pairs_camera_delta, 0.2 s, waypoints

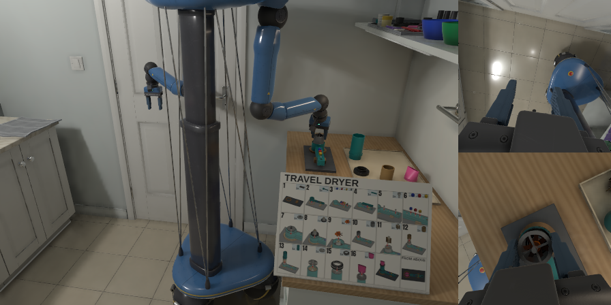R 464 -87 1679, 18 65 74, 91 17 -38, 50. L -434 -265 1910, 0 91 42, 99 7 -15, 56. Base. Camera 1547, 0 -91 -42

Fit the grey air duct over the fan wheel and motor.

R: position x=+0 y=+5 z=+3 rotation rx=+0.1 ry=+0.1 rz=-0.1 grip=-10 | L: position x=+0 y=+0 z=+0 | base forward=+0 left=+1 turn_left=+0.0
